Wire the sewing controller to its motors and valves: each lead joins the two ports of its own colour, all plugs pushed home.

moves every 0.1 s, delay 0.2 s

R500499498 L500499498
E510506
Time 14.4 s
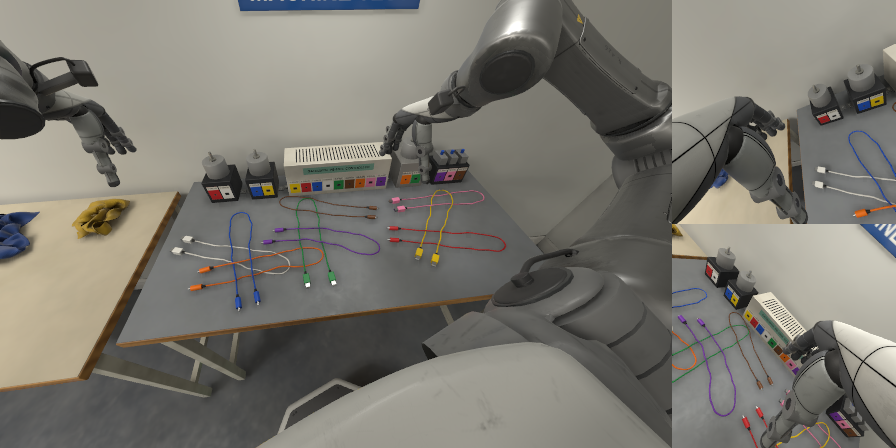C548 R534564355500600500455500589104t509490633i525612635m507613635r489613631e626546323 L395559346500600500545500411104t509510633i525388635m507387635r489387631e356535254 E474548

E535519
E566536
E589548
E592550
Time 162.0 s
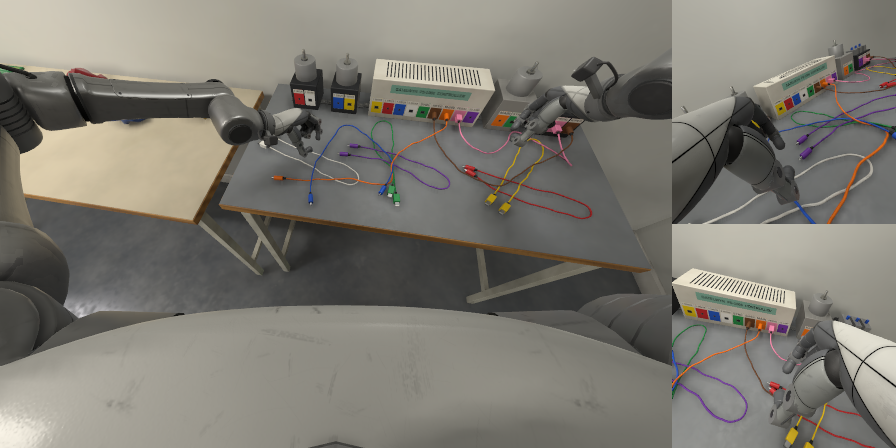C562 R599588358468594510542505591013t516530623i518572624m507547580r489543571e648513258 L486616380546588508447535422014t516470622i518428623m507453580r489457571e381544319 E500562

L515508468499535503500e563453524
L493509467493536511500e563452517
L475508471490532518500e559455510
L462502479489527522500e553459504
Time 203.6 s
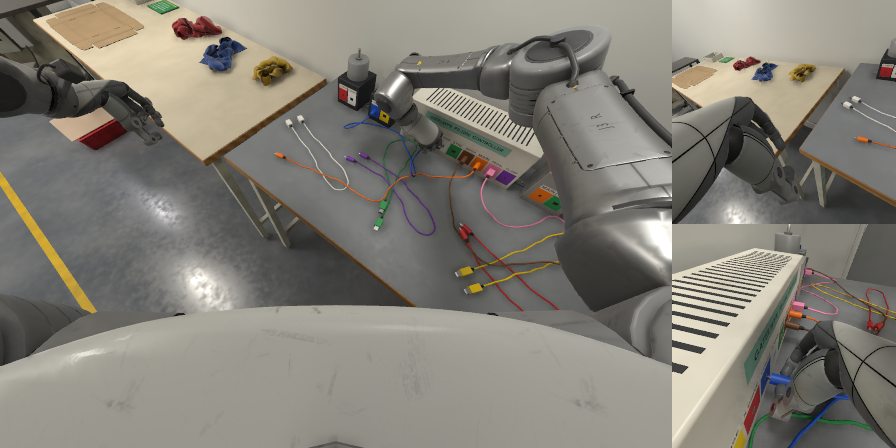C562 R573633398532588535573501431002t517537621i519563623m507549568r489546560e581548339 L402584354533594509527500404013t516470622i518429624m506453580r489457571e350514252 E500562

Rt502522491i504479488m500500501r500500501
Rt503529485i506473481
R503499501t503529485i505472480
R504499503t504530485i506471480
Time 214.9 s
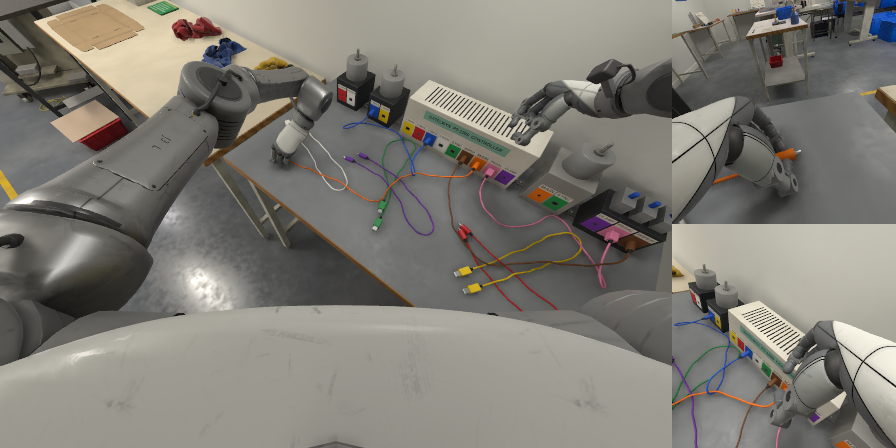C562 R596585356467594508525500597013t516530622i518571623m507547580r489544571e648513254 L450641391464591519546500589001t518462621i519437622m507453572r489456564e445560339 E500562

L498487490t501487496m500499497r500499498
L499477483t501488496i502512494
L499470474t500492498i501508497m500499499r500498499
L499467468t500491497i501509496
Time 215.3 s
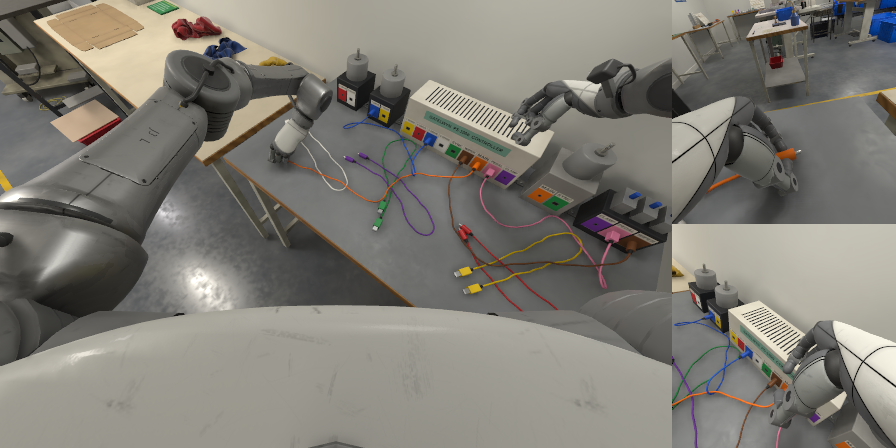C562 R596585355467594508525500597013t516530622i518571623m507547580r489544571e648513254 L450638389464591519546500589001t518462621i519436622m507452568r489455561e442556339 E500562

L499467465t501489496i502511495
L499468464t501487495i503512494e478466497
L499468465t501487495e486464497
L499469468t501486496i502513494e488469496
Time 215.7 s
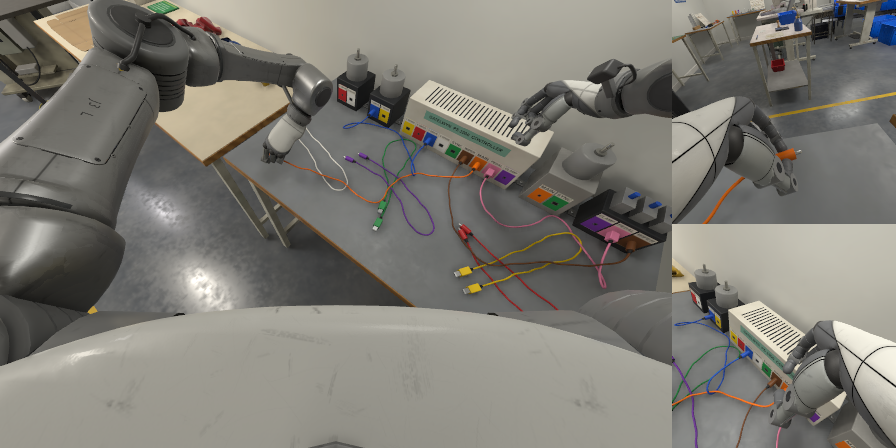C562 R596584355467594508525500597013t516530622i518571623m507547580r489544571e648513254 L450625376464591520547499588002t518462621i519436623m507452568r489454560e429542340 E500562

L499473472t501486496
L499484483t501487495
Lt501486495
L499499499t501489496i502512495
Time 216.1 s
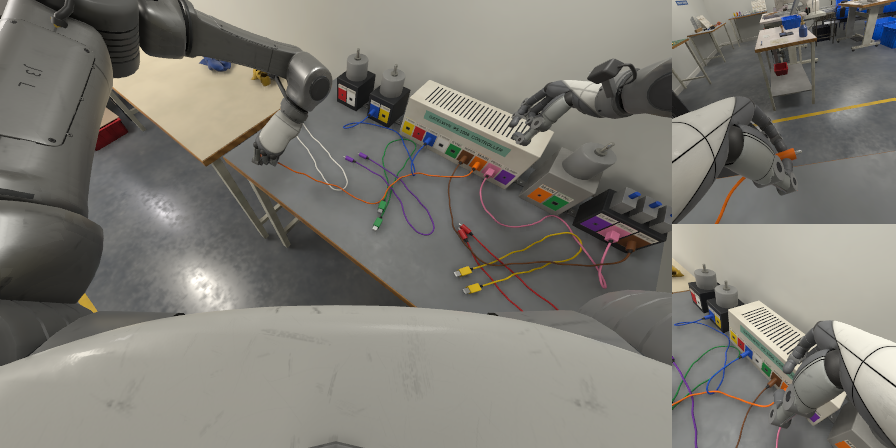C562 R596584356467594508525500597013t516530622i518571623m507547580r489544571e648513254 L450613364464591520547499588001t518461622i519436623m507452568r489454560e422529338 E500562

Lt500494498i501507497m500499499
Lt500495498i501506498
L499499498t500495498
L499499498t500494498
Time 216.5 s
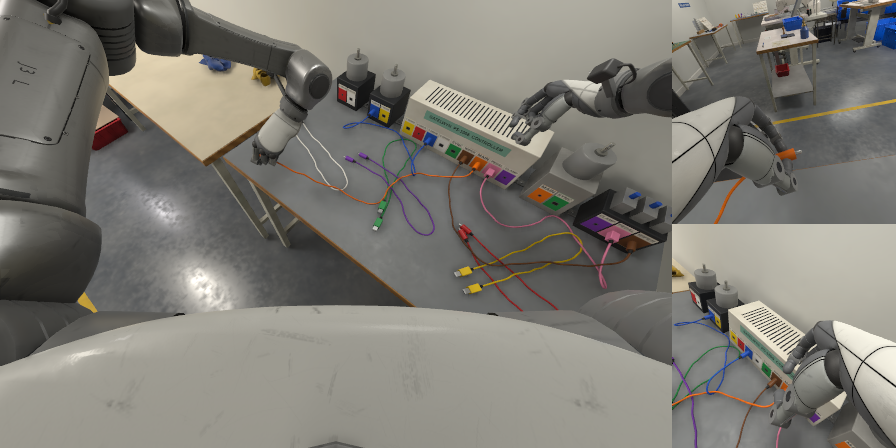C562 R596584356467594508525500597013t516530622i518571623m507547580r489544571e648513254 L450613363464591519546500589002t518462622i519436623m507451567r489454560e422528338 E500562

L500499498t500494498m500500501
hold
hold
hold
